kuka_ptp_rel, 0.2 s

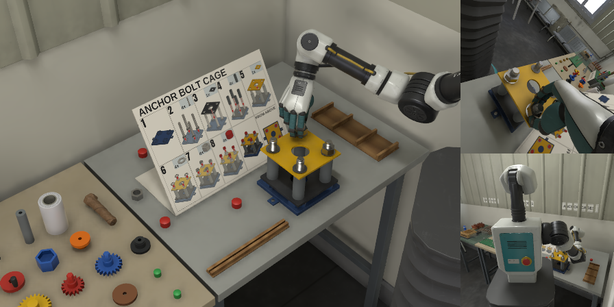R joints 29 28 79 64 -106 -80, 469 -327 144, -1 0 -100, 6 100 0, 25, tips 14 27 124, 23 67 125, 6 67 124, -10 40 65, -21 39 59. Torso joints 456. Base. Camera 163 990 1237, 27 -70 -66, -94 -34 -2

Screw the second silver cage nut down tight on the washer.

PTP_REL {A1 -8.96, A2 3.24, A3 11.29, A4 -2.16, A5 14.03, A6 21.15}
GRIP(7.8)
SET_thumb({thumb_x 3.3, thumb_y 16.2, thumb_z -9.7})
SET_index({index_x -0.9, index_y -9.6, index_z -3.5})
SET_middle({middle_x -0.5, middle_y -8.9, middle_z -4.0})
SET_ring({ring_x 0.0, ring_y -0.1, ring_z -1.6})
SET_little({little_x 0.5, little_y 0.5, little_z -1.4})
